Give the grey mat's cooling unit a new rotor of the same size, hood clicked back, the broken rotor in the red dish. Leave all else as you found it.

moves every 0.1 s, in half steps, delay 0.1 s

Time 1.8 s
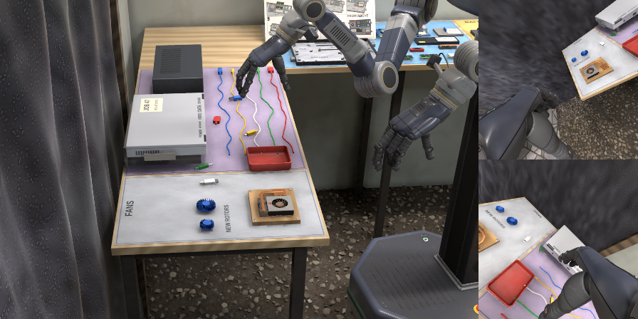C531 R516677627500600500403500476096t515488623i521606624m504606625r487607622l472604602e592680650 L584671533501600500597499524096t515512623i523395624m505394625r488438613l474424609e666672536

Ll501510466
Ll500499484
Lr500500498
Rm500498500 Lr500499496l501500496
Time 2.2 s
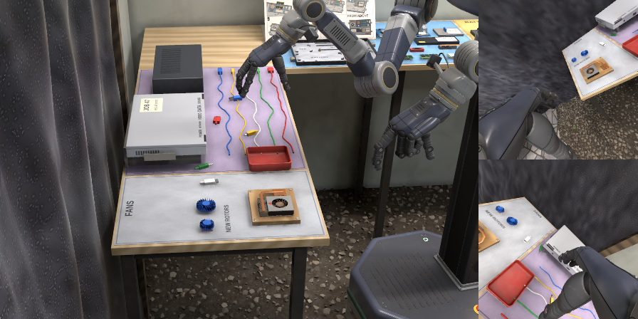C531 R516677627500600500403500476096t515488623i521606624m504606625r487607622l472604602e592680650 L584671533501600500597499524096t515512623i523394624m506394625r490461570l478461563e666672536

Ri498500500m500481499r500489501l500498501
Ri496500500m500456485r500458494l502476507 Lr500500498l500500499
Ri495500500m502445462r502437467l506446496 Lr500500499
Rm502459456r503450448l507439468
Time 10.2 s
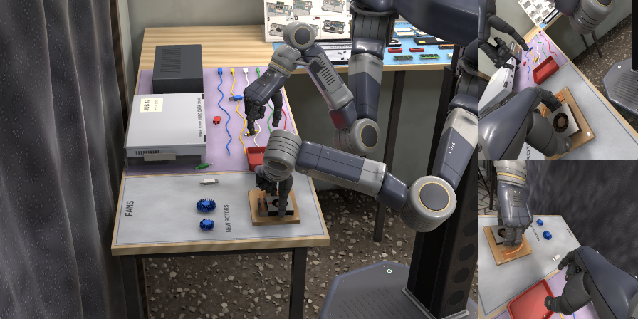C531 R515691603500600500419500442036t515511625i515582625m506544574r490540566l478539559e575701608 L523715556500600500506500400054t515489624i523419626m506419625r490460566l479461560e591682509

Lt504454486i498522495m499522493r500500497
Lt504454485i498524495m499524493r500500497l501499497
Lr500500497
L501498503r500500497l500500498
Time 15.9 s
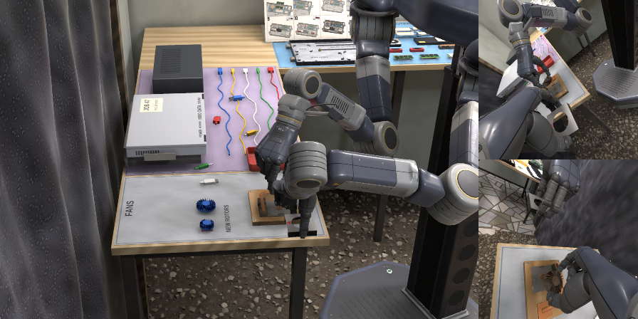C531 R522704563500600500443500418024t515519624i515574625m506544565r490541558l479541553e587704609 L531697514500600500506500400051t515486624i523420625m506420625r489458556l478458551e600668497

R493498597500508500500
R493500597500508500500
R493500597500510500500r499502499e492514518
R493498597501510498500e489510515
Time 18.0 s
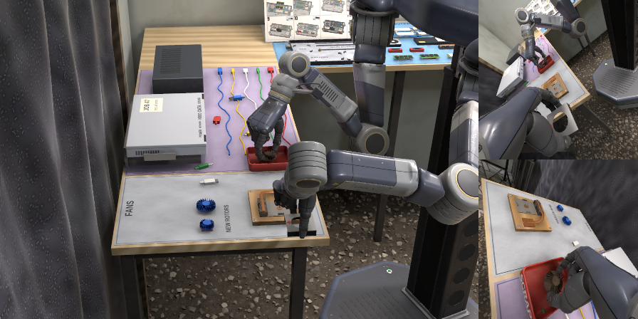C531 R518716613500600501431501428025t515519624i515575625m506545563r490543556l478542551e587717631 L530697514500600500506500400051t514486624i523420625m506420625r490457556l478458551e600668497

R501512503t500498500i500502500e510504510
Rt500497500i500503500e503502502
Rt500497500i500503500
R502498501
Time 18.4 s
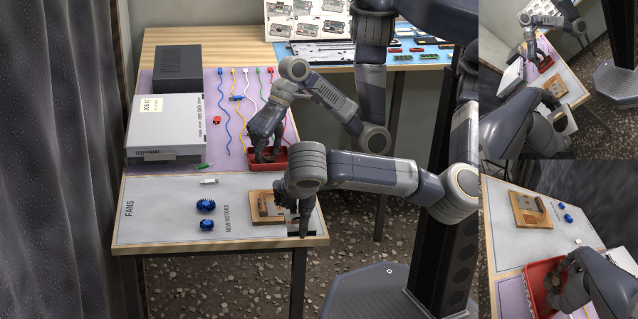C531 R518718613500600501431500428029t515516624i515577625m506545563r490543556l478542551e589718635 L530697514500600500507500400051t514486624i523420625m506420625r490457556l478458551e600668497

Rt500498500m500500502r500499501l500499501
Rm500499505r500499502l501498503
R502498504i500501500m500498507r500498506l501498505
R503486502m500499507r500499504
R502470501m500500505
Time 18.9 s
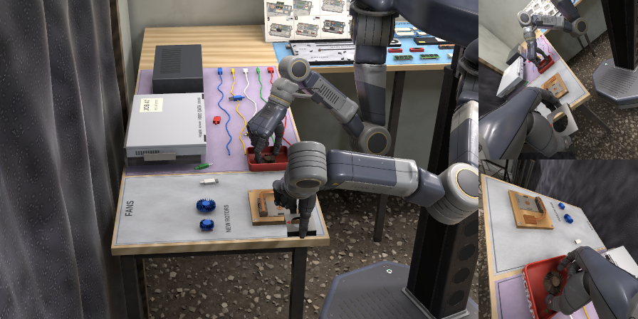C531 R518718613500600501431500428032t515514624i515579625m506543568r490541559l478540554e589718635 L530697514500600500507500400051t514486624i523420625m506420625r490457556l478458551e600668497

R498444496m500501504r500498503l500500502
R493426489t500497500i500502500r500498503
R473438463500496500500m500500501r500499503l500500502
R452464435500492500500e455454437
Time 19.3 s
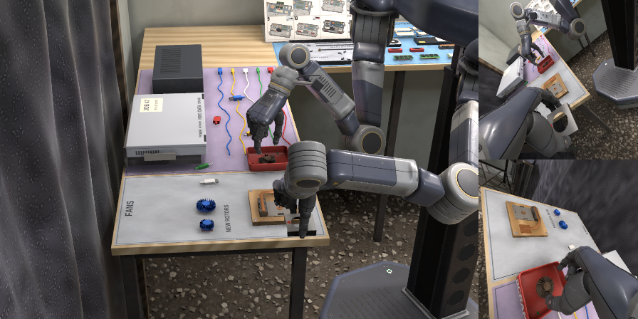C531 R517706611500600500431500428033t514514624i515580625m506544574r490539563l478539557e581712622 L530697514500600500506500400051t514486624i523420625m506420625r490457556l478458551e600668497

R439484421500492500500r500501502l501500502e468460452
R437494418499492502500e473464463
R438498416499492502500
R439500414497492501500
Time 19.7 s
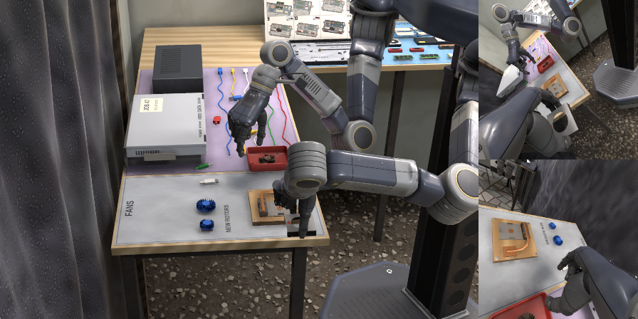C531 R505701595500600501436501423036t514511624i515582625m506543574r490540565l479539559e572703611 L530697514500600500506500400051t514486624i523420625m506420625r490457556l478458551e600668497

R439502414497492501500
R438502416499492502500
R439502417499490502500
R442506421497490501500e463454481
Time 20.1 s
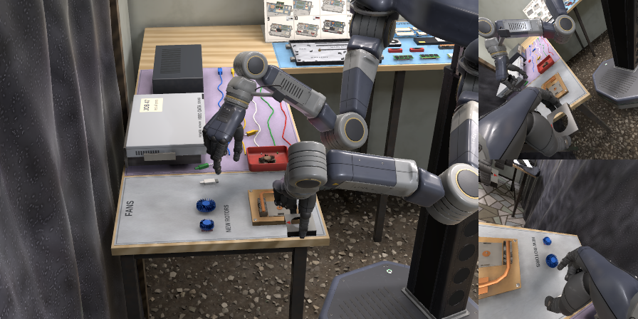C531 R491701575501600501441501419036t514511624i515582625m506543574r490540566l479539559e564695605 L530697514500600500507500400051t514486624i523420625m506420625r490457556l478458551e600668497

R455522437497494501500 Lt505454484
R473538459
R488540481
R498534496497500501500
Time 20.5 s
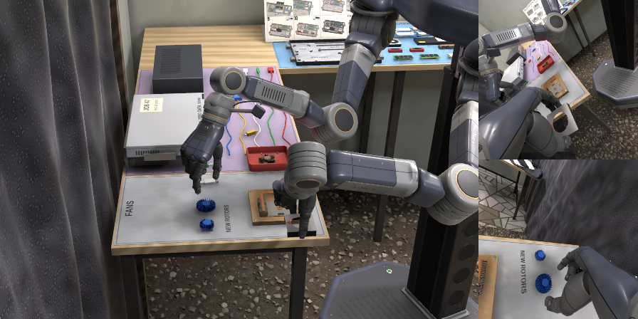C531 R480706561500600501445501416036t514511624i515582625m506543574r490540566l479539559e558688603 L530697514500600500507500400051t515486624i523420625m506420625r490457556l478458551e600668497

R503520502
R503506502
hold
hold
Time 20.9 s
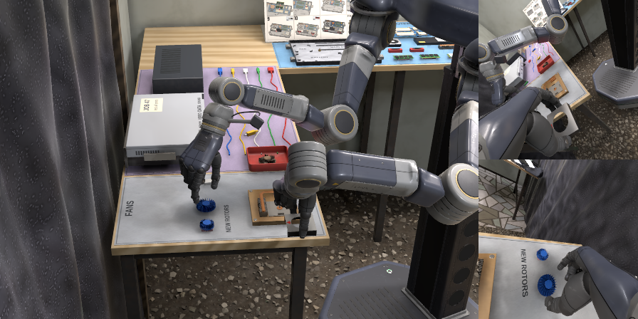C531 R480710561500600500445500416036t514511624i515582625m506543574r490540566l479539559e559690604 L531697514500600500506500400051t515486624i523420625m506420625r490457556l478458551e600668497

R501508503
R500518504
R501524505
R502526504t500505500i500496500
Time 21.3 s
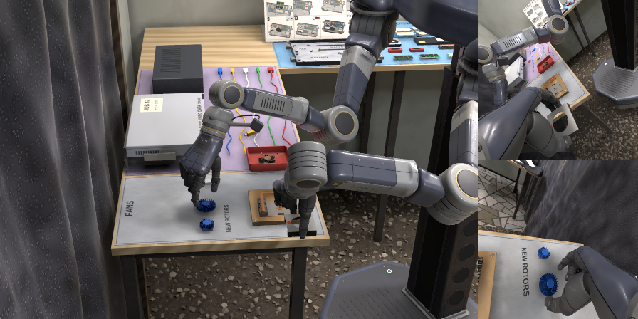C531 R480713561500600500445500416036t514511624i515582625m506543574r490540566l479539559e559691604 L530697514500600500506500400051t515486624i523420625m506420625r490457556l478458551e600668497

R502522501i500495500
R501518503t500505500i500495500
R501510503t500504500i500495500
Rt500504500i500496500
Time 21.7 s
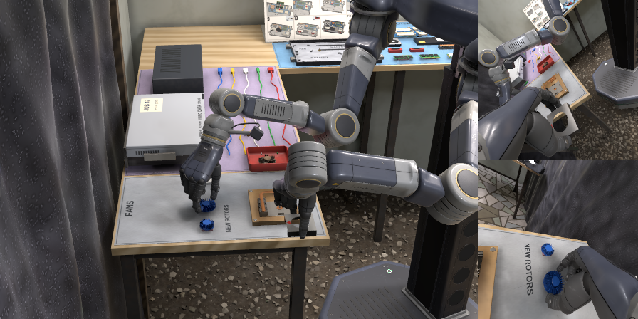C531 R480718561500600500445500416028t515516624i515577625m506543574r490540566l479539559e560693606 L530697514500600500506500400051t515486624i523420625m506420625r490457556l478458551e600668497

Ri500496500
Rt501502500i501498500
Rt501506499i501494499m500500498r500500499l500500499
Rt501511498i501490498m500500497r500500497l500500497
Ri501489498m500500497l501500497
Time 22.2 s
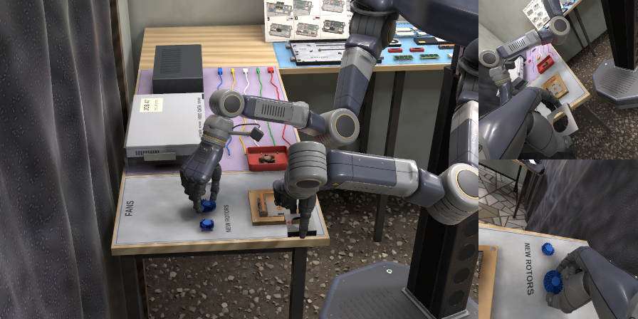C531 R480718561500600500445500416025t515518624i515574625m506543573r490540565l479539559e560693606 L530697514500600500506500400051t515486624i523420625m506420625r490457556l478458551e600668497

Rt501511498i501488498m500500497r500500497
R501496503m500500497r500500497l501501498
R501484503m500500497l500500498
R502468504m500500497r500500497l500500498
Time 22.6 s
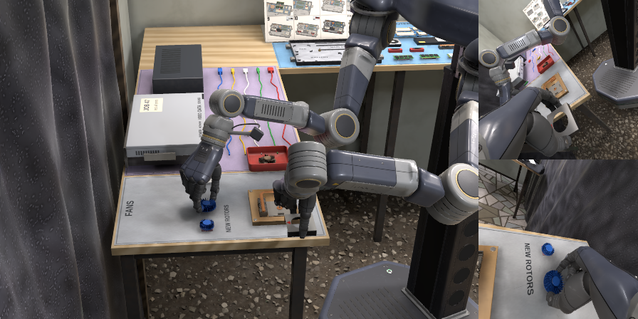C531 R480718561500600500445500416025t515519624i515574625m506543569r490540561l479540556e560693606 L530697514500600500507500400051t515486624i523420625m506420625r490457556l478458551e600668497

R508446502m500500497r500501497l500500498
R523432500e503476479
R558448496m500500497r500501498l500501498
R590476492
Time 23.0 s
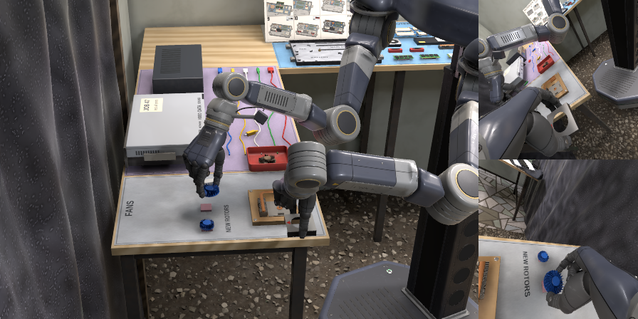C531 R483706560500600500445500417025t515519624i515574625m506544565r490541558l479540553e560690603 L530697514500600500506500400051t515486624i523420625m506420625r490457556l478458551e600668497

R604492491
R606498492m500501499r500501499l500501499
R603500492e567532511
R599502492e564526513
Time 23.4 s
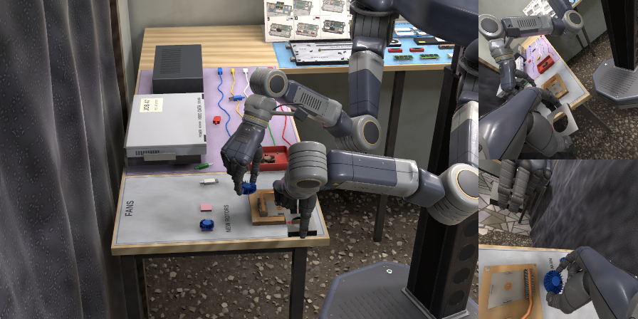C531 R506704558500600500445500417025t515519624i515574625m506544563r490541557l478541552e574697604 L531697514500600500507500400051t515486624i523420625m506420625r490457556l478458551e600668497

R583510492r499501499
R562518496
R532524500
R509526501
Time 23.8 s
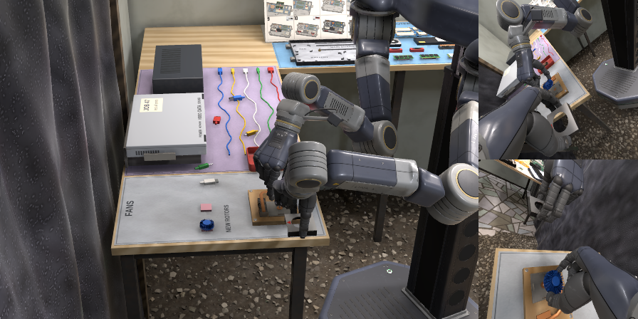C531 R522707556500600500445500416025t515519624i515574625m506544563r490542556l478541551e586703608 L531697514500600500507500400051t515486624i523420625m506420625r490457556l478458551e600668497

R502516501
hold
R501498503
hold
R501500503
R499508502
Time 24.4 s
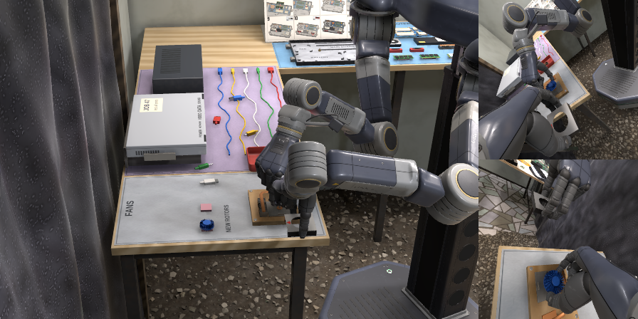C531 R523710556500600500445500416025t515519624i515574625m506544563r490542556l478542551e587705610 L531697514500600500506500400051t515486624i523420625m506420625r490457556l478458551e600668497

R499516502
R499518502
R501516503
R501512503
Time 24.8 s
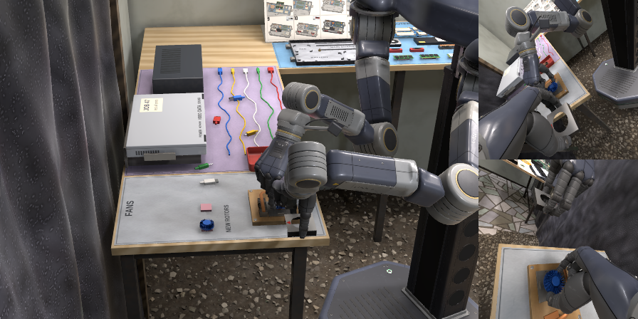C531 R522713556500600500445500416025t515519624i515574625m506544563r490542556l478542551e587706612 L530697514500600500506500400051t515486624i523420625m506420625r490457556l478458551e600668497

R502510501
R502506501
R501502503
hold
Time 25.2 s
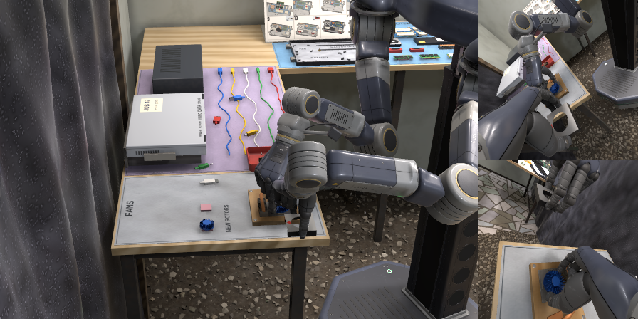C531 R522715556500600500445500416025t515518624i515573625m506544563r490542556l478542551e588707613 L531697514500600500506500400051t515486624i523420625m506420625r490457556l478458551e600668497

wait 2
R501498503t500509499i501492499r500501500
Rt500503500i500497500r500501500
R501496503t500499500i500501500r500499500
R501494503t500498500i500502500r500499500
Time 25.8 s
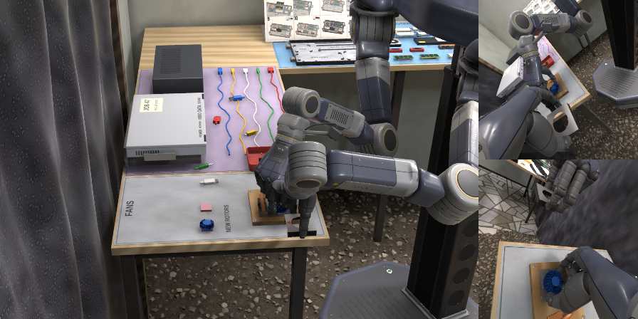C531 R522715556500600500445500416026t515518624i515574625m506544563r490543556l478542551e588707613 L530697514500600500507500400051t515486624i523420625m506420625r490457556l478458551e600668497

R501486503t500497500i500503500
R501474503t500497500i500503500
R500450507i500503500m500500502r500500501l500499501
R498434515500502500500t500497500i500504500m500499506r500498503l500499504e489470464 L500498504
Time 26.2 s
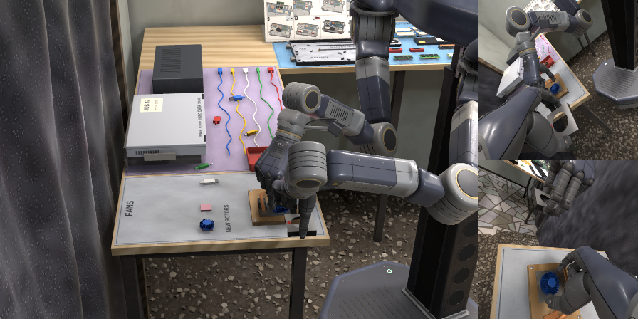C531 R522711556500600500445500416031t515515624i515578625m506544563r490542556l478541551e587706612 L530697514500600500507500400051t515486624i523420625m506420625r490457556l478458551e600668497

R494438543500510500500t500490500i500511500m500498507r500499506l500499503e492478474 L499500513
R488452574500518500500t500486500i500515500m500499507r500499504l501498503e492492491 L497500526
R485464591500522500500m500500505r500500503l501498503 L493502549
R485472595500524500500m500501504r500500502l501499503 L489504572
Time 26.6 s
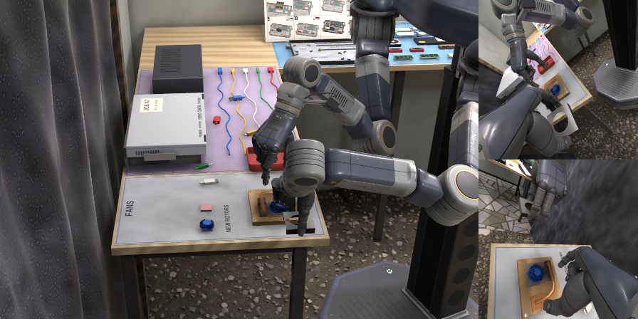C531 R520699568500600500437500422048t515503624i515591625m506543571r490540562l478539555e585702607 L530698518500600500507500400051t515486624i523420625m506420625r490457556l478458551e599669498

R485474595500524500500r500500502 L485506586
R485476595501524498500r500500502l501500502 L486508593e479512516
R487478587501522498500r500500502 L485508595
R488480576502518501500r500500502 L486508593
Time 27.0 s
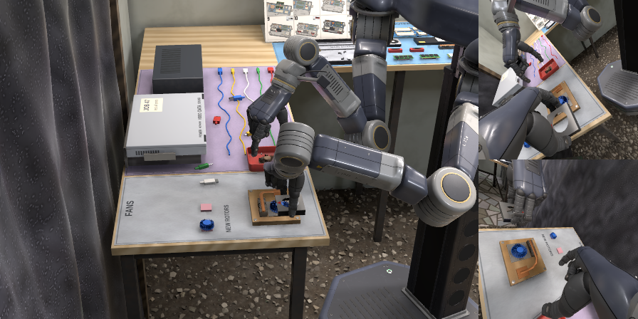C531 R517693588500600500424500435054t515500624i515594625m506544574r490540564l479539558e581702608 L526699537500600500506500400051t515486624i523420625m506420625r490457556l478458551e596672501

R491486555502512501500l500501501e482492495 L487512587
R495492532500508500500 L489516575
R498496515 L493528549
R501498505 L497538526
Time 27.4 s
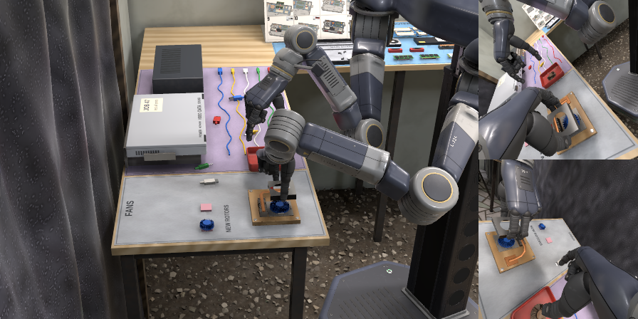C531 R515691598500600499419499442054t515500624i515594625m506544574r490540566l479539559e577701607 L523703554500600500506500400051t515486624i523420625m506420625r490457556l478458551e590676506

R502498501 L500536512
L501526503
L502514501
hold
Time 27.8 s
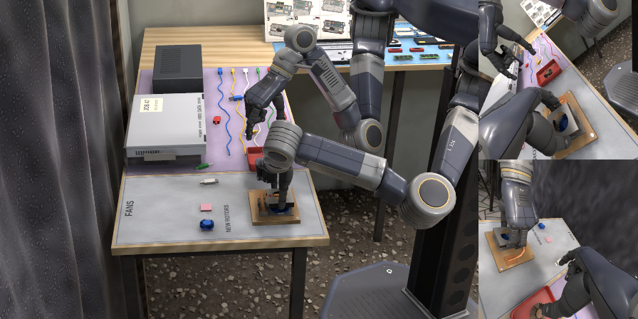C531 R515690599500600500419500442054t515500624i515594625m506544574r490540566l479539560e577701607 L523710556500600500507500400051t515486624i523420625m506420625r490457556l478458551e590680508

hold
hold
L502504501
L502512501e501498498
L502516501
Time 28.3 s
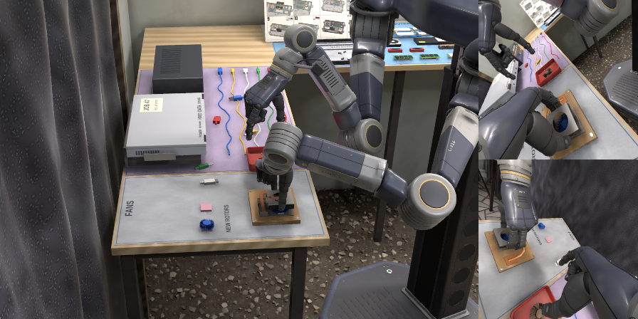C531 R515690598500600500419500442054t515500624i515594625m506544574r490540566l479539560e577701607 L523711556500600500506500400051t515486624i523420625m506420625r490457556l478458551e591680508

L502514501
L502514501
L502516501
L501516503
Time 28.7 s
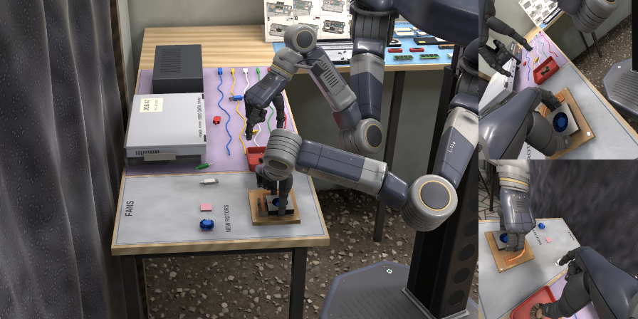C531 R515690598500600500419500442054t515500624i515594625m506544574r490540566l479539560e577701607 L523715556500600500506500400051t515486624i523420625m506420625r490457556l478458551e591681508

L501518503
L502524501
L500528500
L502526501
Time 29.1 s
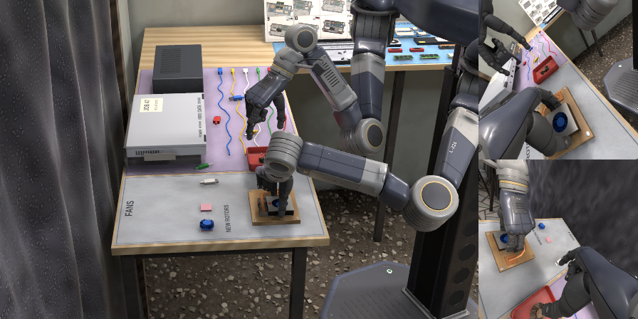C531 R515690599500600500419500442054t515500624i515594625m506544574r490540566l479539560e577701607 L523716556499600501507501400051t515487624i523421625m506421625r490457556l478458551e592682509

hold
hold
L500516500t502475496i499511499m500512498
L502510501t499500500i500500501m500501500
L502502501t500501500i500499500m500499500
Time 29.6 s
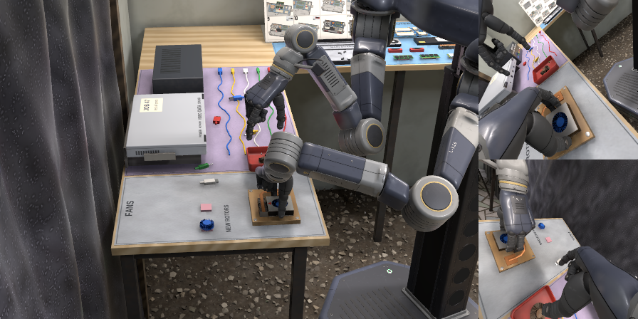C531 R515691599500600500419500442054t515500624i515594625m506544574r490540566l479539560e577701607 L523716556499600501506501400051t515487624i523421625m506421625r490457556l478458551e592682509

L502496501t500502500i500498500m500498500
L502492501t500503500i500497500m500497500
L502490501t500508499i500493500m500493500r500501502l500501501
L502484501t500505500i500493500m500492501r500500504l501502505
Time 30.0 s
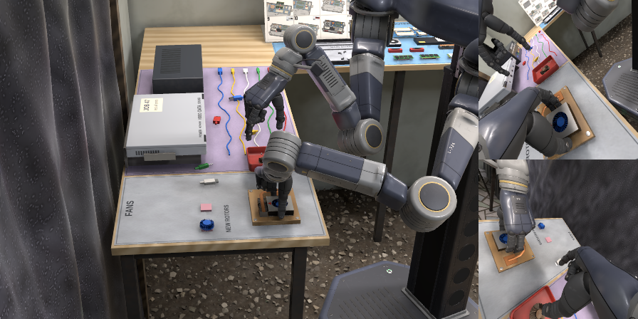C531 R515691599500600500419500442054t515500624i515594625m506544574r490540566l479539560e577701607 L523716556500600500506500400058t515491624i523418626m506418625r490457556l478458551e592682509

L503474502t500502500i500497499m500496500r500501504l500501503
L504456500t500498501i501501500m500501500r501503504l501502505
L508438493t501504500i501495500m500496500r500502504l500500503e492468486
L521434475t501506500i500493500m500494500r500501505e507468476
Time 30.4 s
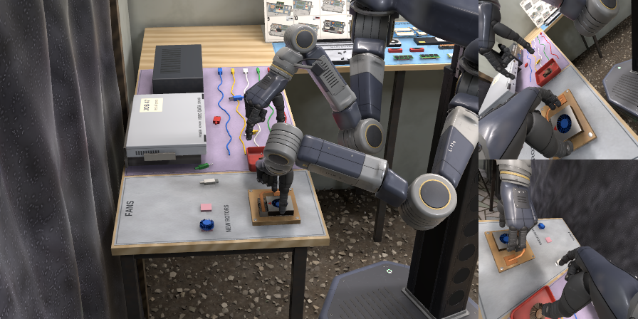C531 R515690598500600500419500442054t515500624i515594625m506544574r490540566l479539560e577701607 L523710556500600500507500400068t514495624i523413625m506412625r490459561l478460555e591680508

L537438456i500494500l500500502
L543450449
L540462451t500501500r500500501
L529476466l501500501
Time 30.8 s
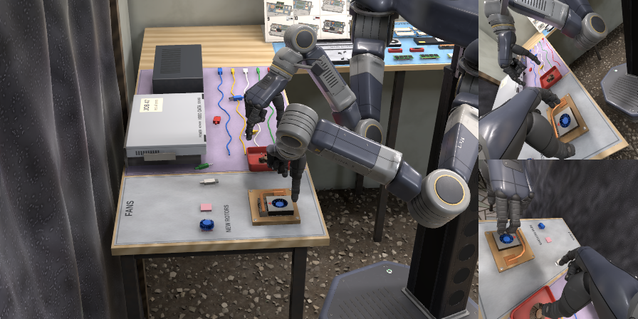C531 R515690598500600500419500442054t515500624i515594625m506544574r490540566l479539560e577701607 L530696548500600500507500400080t515501624i524406625m506406625r490460565l478460558e595675502

L517484482
L508492493
Ll500501501
hold
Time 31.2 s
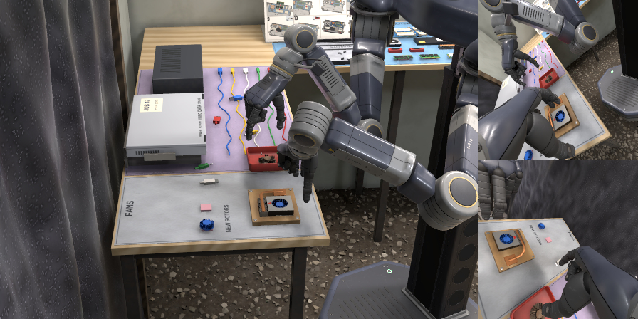C531 R515690598500600500419500442054t515500624i515594625m506544574r490540566l479539560e577701607 L534693542500600500507500400080t515501624i524406625m506406625r490460566l479460559e599674500

hold
hold
hold
hold
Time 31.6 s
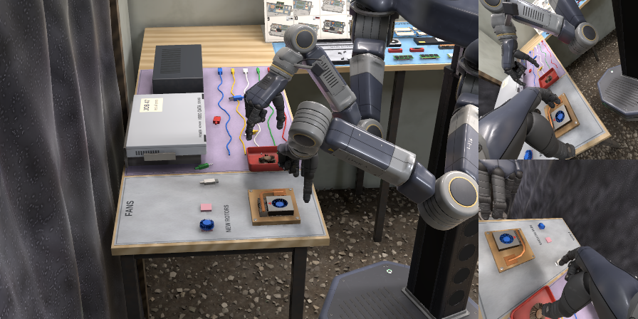C531 R515690598500600500419500442054t515500624i515594625m506544574r490540566l479539560e577701607 L534693542500600500507500400080t515501624i524406625m506406625r490460566l478461560e598674500

hold
hold
hold
hold
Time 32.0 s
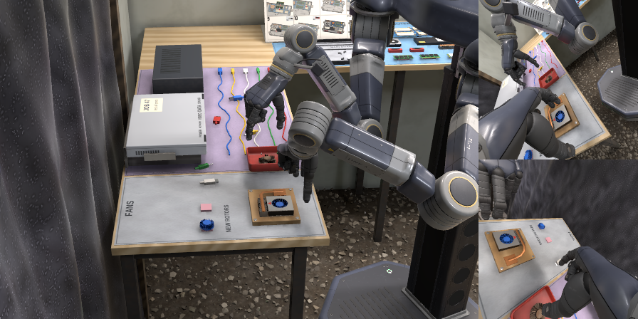C531 R515690598500600500419500442054t515500624i515594625m506544574r490540566l479539560e577701607 L534693542500600500507500400080t515501624i524406625m506406625r490460566l478461560e598674500

done
